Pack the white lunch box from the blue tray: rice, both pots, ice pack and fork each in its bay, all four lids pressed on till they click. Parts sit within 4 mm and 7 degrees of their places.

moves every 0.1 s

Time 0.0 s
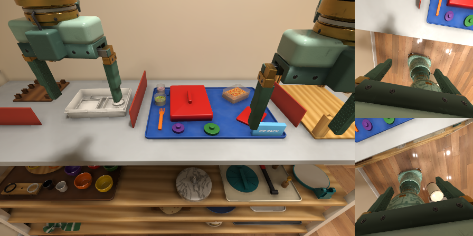C540 R549546300500600500600500491110e614504271 L461546320499600501600501492110e400507286 E505540

hold
B501500499
B503500496
R500500500 L500500500 B505499493
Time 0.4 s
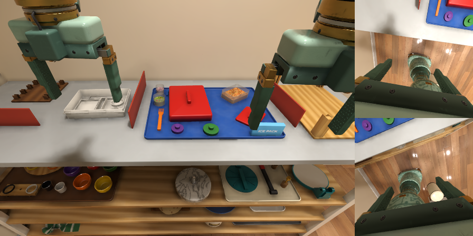C540 R549546300500600500600500491110e614504271 L461546320499600501600501492110e400507286 E505540

B508498490
B511498486
B513497482
B516497479
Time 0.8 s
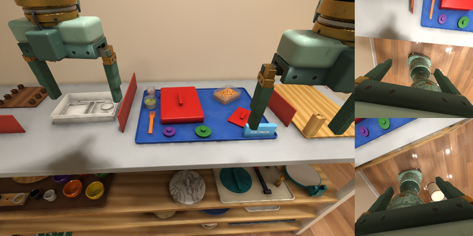C540 R549546300500600500600500491110e613504271 L461546320499600501600501492110e399507285 E505540

B518497476
B520496473
B522495471
B523495469
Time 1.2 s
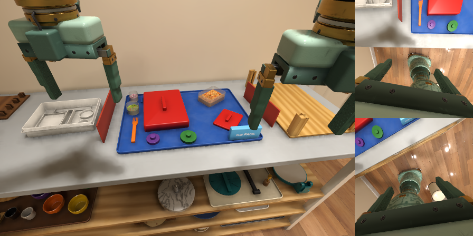C540 R548546300500600500600500491110e613504271 L461546320499600501600501492110e399507284 E505540

B525495467
B526495466
B527494465
B527494464
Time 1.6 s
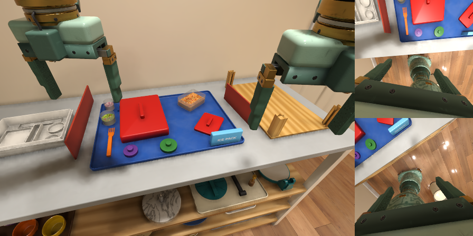C540 R549546300500600500600500491110e613504271 L461546320499600501600501492110e399507283 E505540

L501499499 B527494464
B527494464
B527494464
B526495466
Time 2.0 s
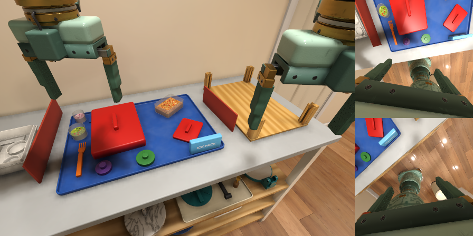C540 R548546300500600500600500491110e613504271 L461546320499600501600501492110e399507283 E505540

B525495467
B524495468
B522495470
B521496472
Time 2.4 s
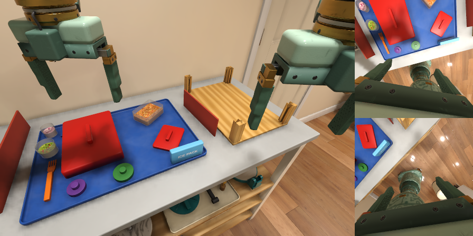C540 R548546300500600500600500491110e613504271 L461546320499600500600501492110e399507284 E505540

B519497475
B517497478
B514497482
B512497485
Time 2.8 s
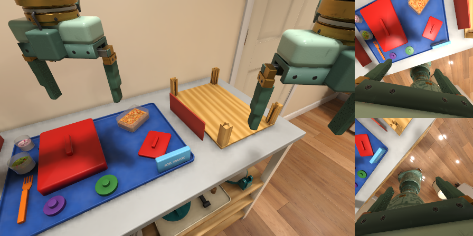C540 R548546300500600500600500491110e613504271 L461546320499600500600501492110e399507285 E505540

B509498487
B506499491
B504499495
hold
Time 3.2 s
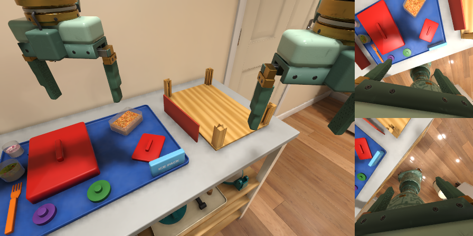C540 R548546300500600500600500491110e614504271 L461546320499600501600501492110e400507286 E505540

hold
hold
hold
hold
